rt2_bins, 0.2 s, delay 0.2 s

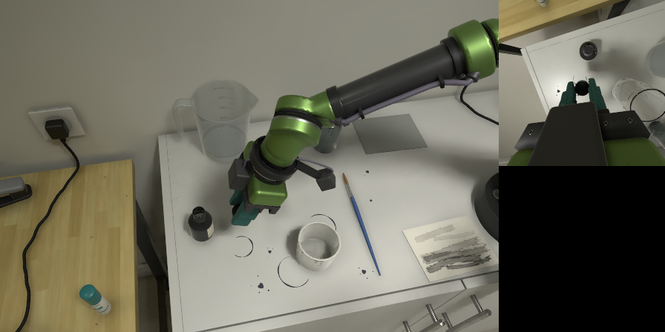R 433 358 119, 25 21 -95, 64 -77 0, 27. Camera 257 610 667, 32 -49 -81, -83 -56 2

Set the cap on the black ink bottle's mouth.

0 144 133 123 128 127 126 192
